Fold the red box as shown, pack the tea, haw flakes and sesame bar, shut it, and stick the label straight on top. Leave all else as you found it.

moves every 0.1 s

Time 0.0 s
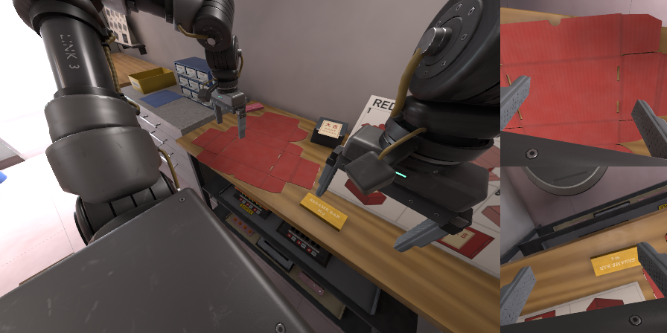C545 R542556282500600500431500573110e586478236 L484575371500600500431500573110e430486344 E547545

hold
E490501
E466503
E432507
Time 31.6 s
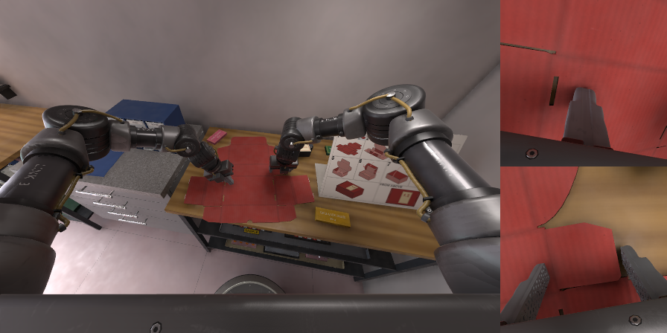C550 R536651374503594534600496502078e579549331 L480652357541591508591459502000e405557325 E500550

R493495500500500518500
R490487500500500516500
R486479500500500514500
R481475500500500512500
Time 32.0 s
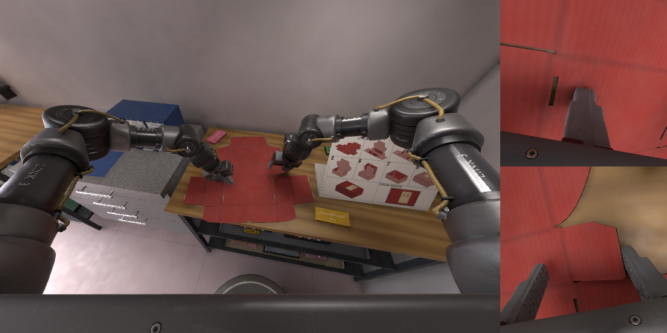C550 R533646374483593534598517501079e592549328 L480652357540591508591459502000e404557325 E500550

R471475500
R463479500 L501506500
R459486501
R461495500499500501500e468498507
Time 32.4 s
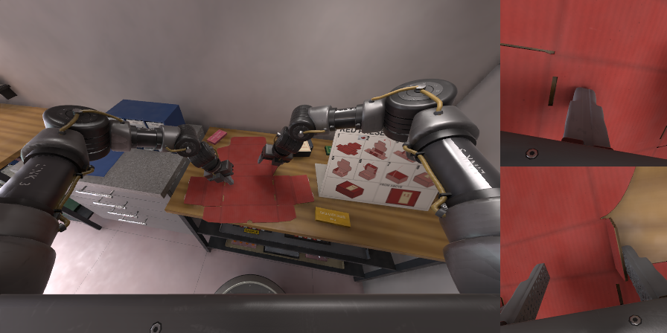C550 R519637374478591534597523502078e587545330 L480652357541591508591459502000e405557325 E500550

R466506500e469505506
R470514500e470510505 Le503498501
R476520500
R482521501
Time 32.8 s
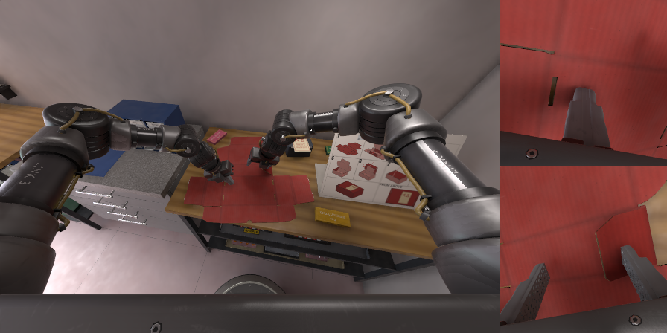C550 R508643374477592533597524501078e575548331 L480652357541591508591459502000e406556325 E500550

R488521501
R494516501
R499499500
R503482501
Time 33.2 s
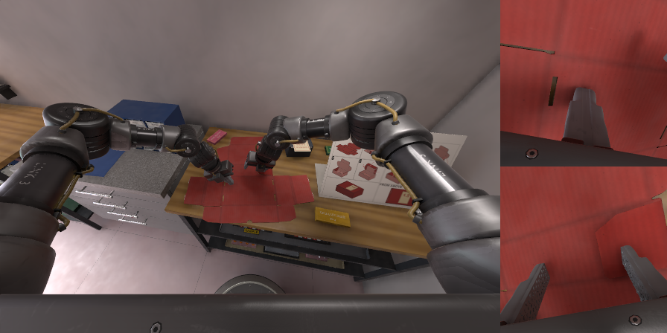C550 R506645373477592533597524501078e572552331 L480652356541591508591459502000e406556325 E500550

R503482502
hold
R500500501
hold
hold
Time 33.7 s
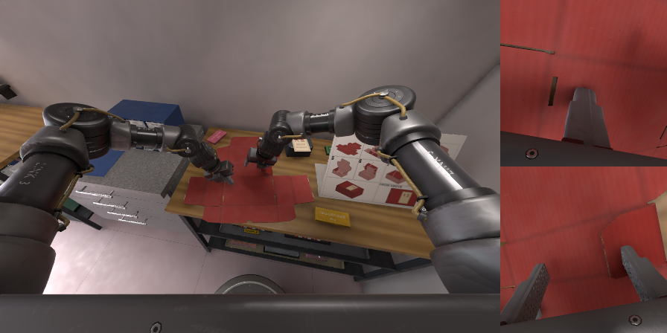C550 R506642374477592533597524501078e573549331 L480652357541591508591459502000e406556325 E500550

hold
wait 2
R500502502
hold
hold
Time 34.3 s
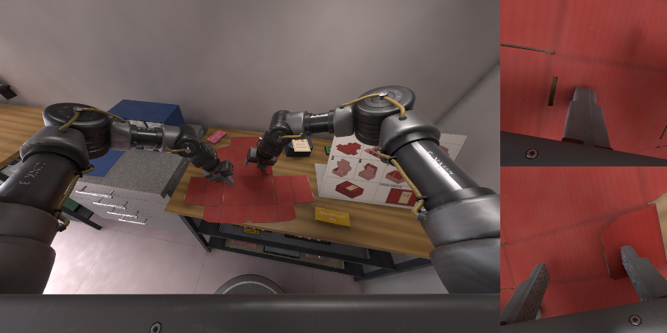C550 R506642374477591533597524501078e573549332 L480652357541591508591459502000e406556325 E500550

hold
R501484491500501501500
R501469481498504501503
R502469471493513504500e511476498
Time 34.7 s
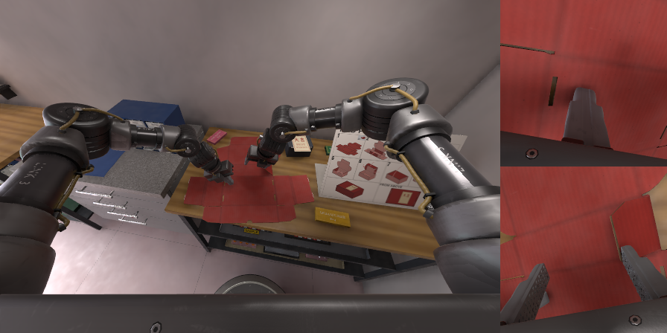C550 R506636370477591533597525499079e575545331 L480652356541591508591459502000e406556325 E500550

R503483466488522506505 L500504500
R503495462485527507500 L500497500
R503501460485528508503 L502491500499500499500
R503503458485529508500 L513490502498501491500
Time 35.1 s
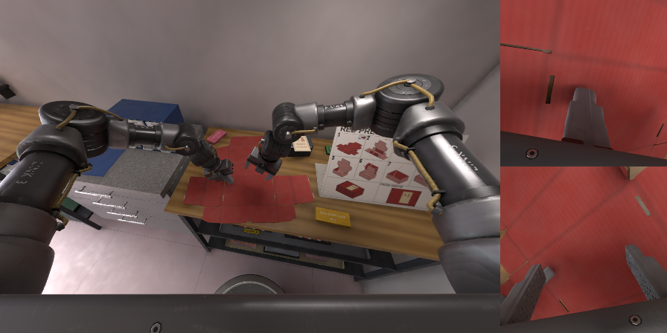C550 R508632353477595523585531458087e579543330 L481649356542591507591458502000e405554324 E500550

R503502457485528508503 L524493503496503482500
R501503457485528508500 L530496503494504477500
R499505460485528508500e510511499 L528497505494504478500
R494508464485528508500 L518503504497503485500
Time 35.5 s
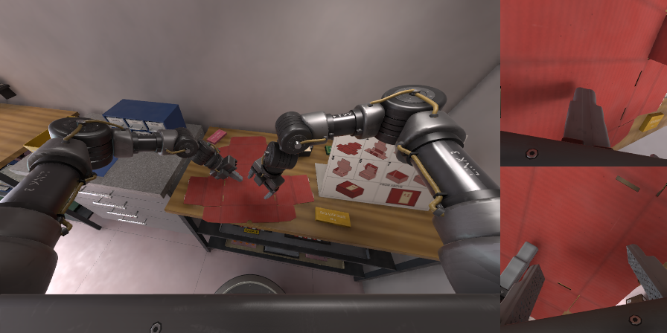C550 R508633337474596513558526423090e584548330 L492648358566575498575434502000e403563323 E500550

R489511468485528508505 L507509501
R482516471485528508500 L501513499
R476519474485528508503 L500513499
R473521478485528508500 L500510499
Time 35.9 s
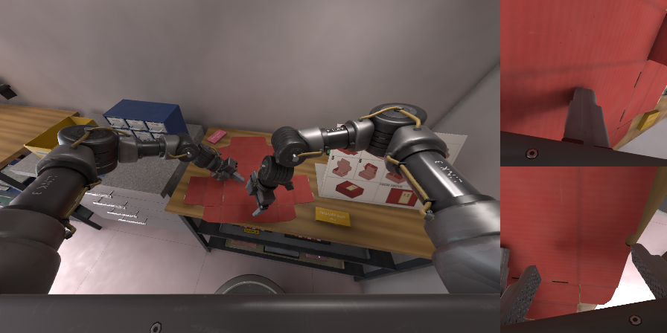C550 R500639326467594505522513403098e582557330 L493651359569573499573431501000e404568323 E500550

R474520481486526507500
R483514489491517505500
hold
R499501501499501501500
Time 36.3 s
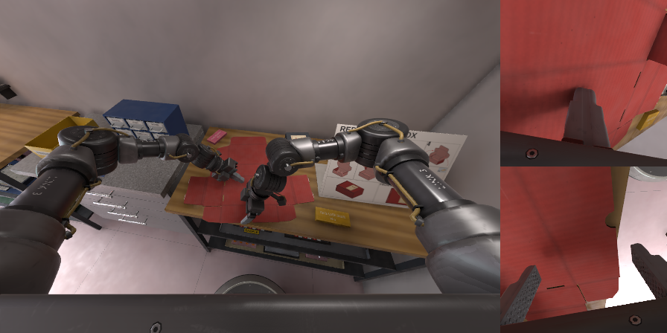C550 R495644322463593502501503400098e579566329 L493651359569572499572431501000e404568323 E500550

hold
hold
R485511500500499503500
R473521500500499505500e485520497
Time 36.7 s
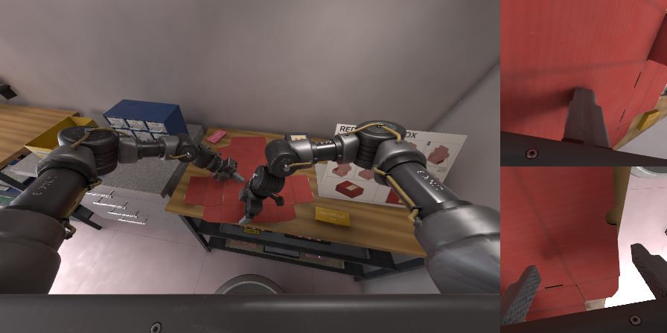C550 R491647321460592501502502400098e579568329 L492651359569572499572431501000e404568323 E500550

R477523499500499504500
R490516501
R499510500
R501504502500500501497
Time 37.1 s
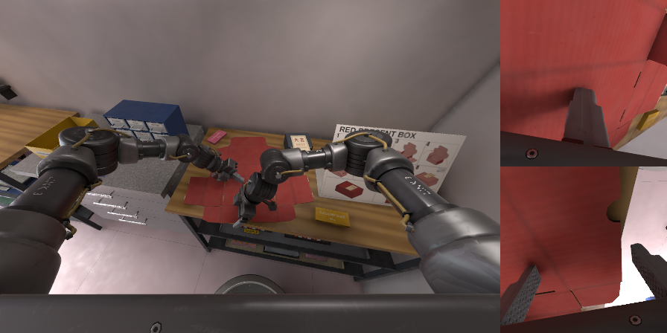C550 R487652321458591502502503400098e575574328 L492651359569572499572431501000e404568323 E500550

R501504503
R501504504499500500497
R501504503499500499497
R501505504
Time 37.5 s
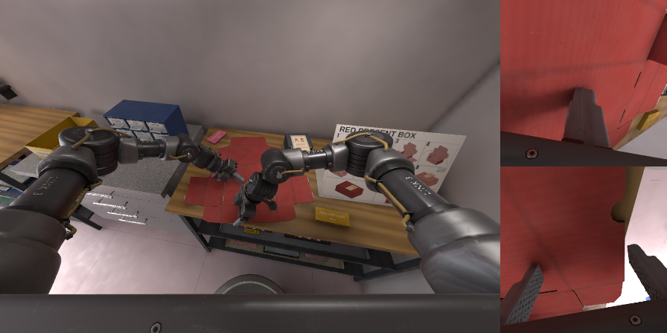C549 R487652322457590503502504400091e576574328 L492651359569572499572431501000e404568323 E500550

R501508502497500499497
R501510502495500500500
R501508501490500499497
R501506502484500499500 L500509499498500501500
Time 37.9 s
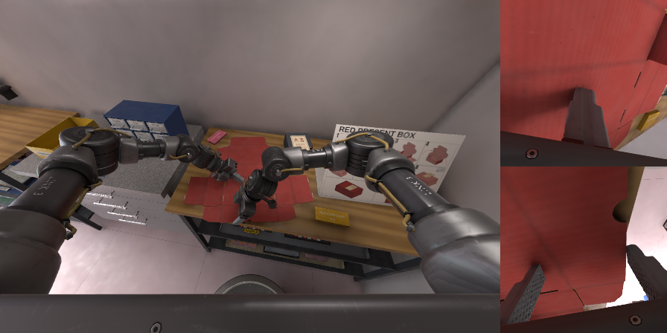C549 R486651323457590498502499400088e576574328 L492651360569573499573431500000e404569324 E500550

R501504502479500498497
R501504502478500499497
R501504502478499499497
R501504502478499499497
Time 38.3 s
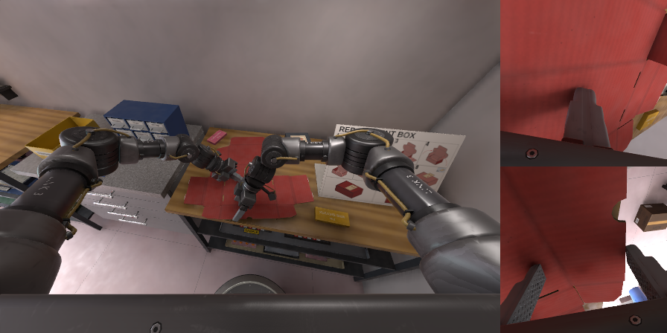C549 R486649324457587476503475403087e574573329 L492651360569572499572431501000e404569324 E500550

R501504502477499498497
R501504501480500498500
R502500498492500499500
R504498494506500499497
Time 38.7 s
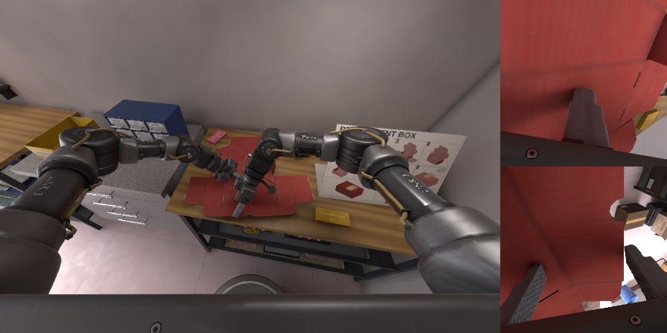C550 R487646324458584464502462408083e571572329 L493651359569572498572431501000e404569323 E500550

R511501491514499498500e518494500
R516505492517499497500
R518509496519499497500
R515510498519499497500
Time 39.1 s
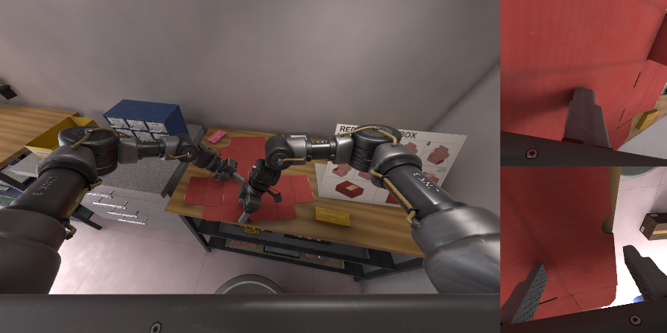C550 R493648321462591486503486401083e578570329 L493651359569572498572431501000e404568323 E500550

R510509500517500498500
R504506503515500500500
R500498507511500500500
R500490511508500500500
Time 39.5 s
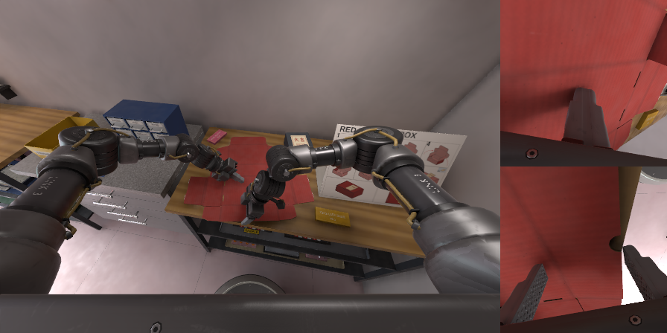C550 R494649322463593504503505400083e579571328 L492651359569572498572431501000e404568323 E500550

R499481515506500500500
R500476520505500500500
R499474531 L500509498
R499476540e502475504
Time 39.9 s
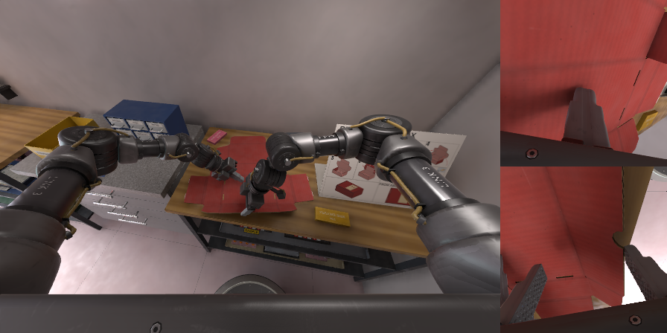C549 R494640329462592507504509400084e579564330 L492651360569572499572431501000e404568323 E500550

R500485545499501500500
R500496545496501500500
R499504537494501500500
R499508530494501501500
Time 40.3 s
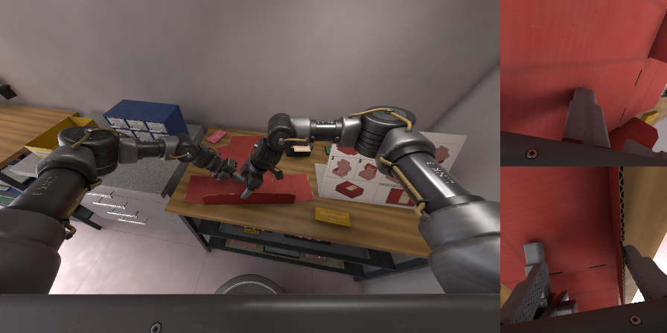C550 R494637342463593502503503400083e578559330 L492651359569572499572431501000e404568323 E500550

R500510522
R500509517499500500500
R500502506
R500494496
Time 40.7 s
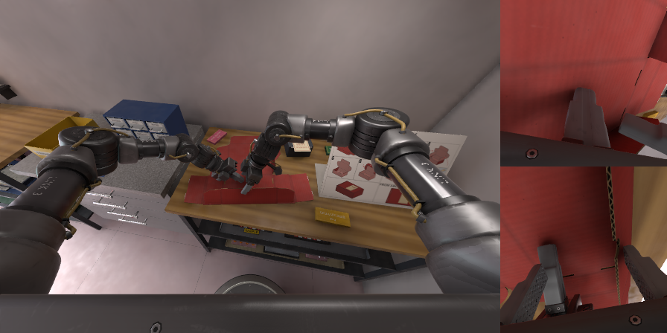C550 R494640348463593498503499400083e576560330 L492651359569572499572431501000e404568323 E500550

R500492495
hold
hold
hold
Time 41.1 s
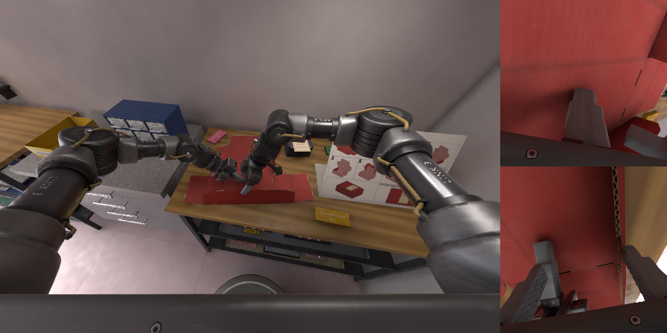C550 R494637346463593499503500400083e577559331 L492651359569572499572431501000e404568323 E500550

R515506492500500499495
R529513484500500497493
R539519482e531506494
R538521487500500498500e532509492
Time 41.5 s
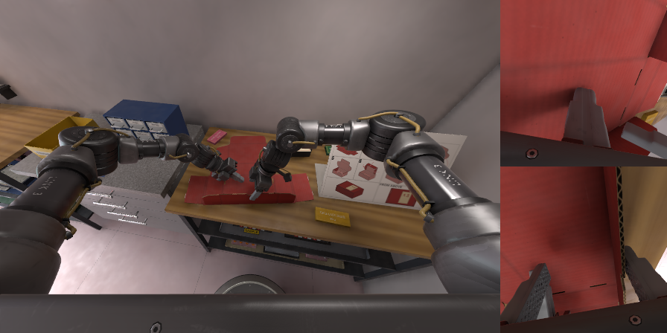C550 R504642341465594499503500400076e584561329 L492651360569572499572431501000e404568323 E500550

R537523494e530512491
R533525499e527514490
R522521503
R510516505 L500507497
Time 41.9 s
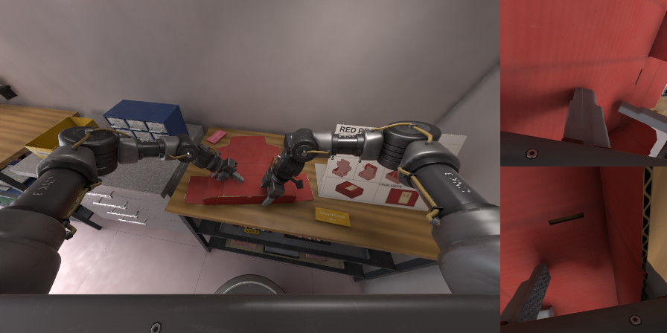C550 R515651340466594499503500400076e594566326 L492651359569572499572431501000e404568323 E500550

R501512505 L500500497
R499510503 L498492498499500503519
R499510502 L489488504503499509500
L479487514507497516537
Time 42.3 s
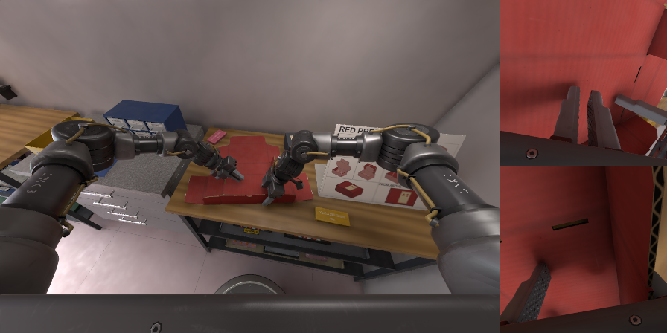C549 R515652341466594501503502400075e595567326 L491648359566575500575434501011e403565324 E500550

L472490518509496520500
L472491519510495521531
L471492519510495521500
L471492519510496521523
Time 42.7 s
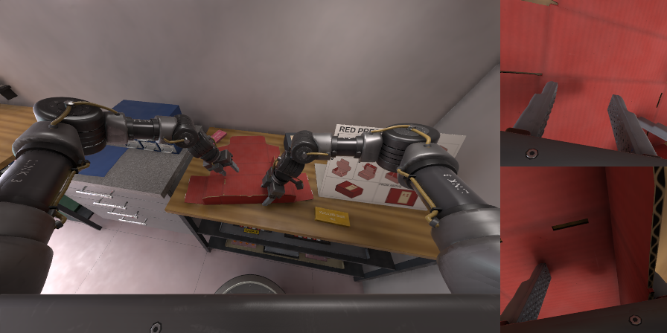C549 R515652341466594501503502400075e595567326 L480644366542590515591458499056e405552326 E500550

L470495519509496521500e518473506
L470499518509495521523
L470504517510495521500
L471506516509496520500
